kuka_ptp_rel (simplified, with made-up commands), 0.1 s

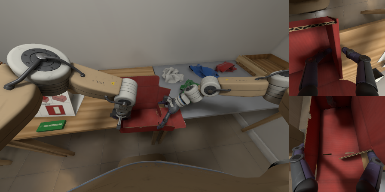R joints 78 45 -106 103 -31 11 156, 364 -119 855, 0 69 -73, 98 -14 -13, 126, tips 0 -86 138, 0 83 140. L joints 97 -13 -123 88 -73 -2 92, 374 100 839, 19 26 -95, 12 95 28, 26, tips 0 22 146, 0 -21 146. Torso joints 510. Base. Head -7 51. Camera 97 -12 1374, 63 -8 -78, -12 -99 0

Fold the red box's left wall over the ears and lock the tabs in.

L: PTP_REL {A1 1.12, A2 0.19, A3 -0.31, A4 2.46, A5 0.06, A6 -1.37, A7 -2.51}
L: GRIP(49.0)
L: SET_thumb({thumb_x 0.0, thumb_y -7.0, thumb_z 0.0})
L: SET_index({index_x 0.0, index_y 4.1, index_z 0.1})
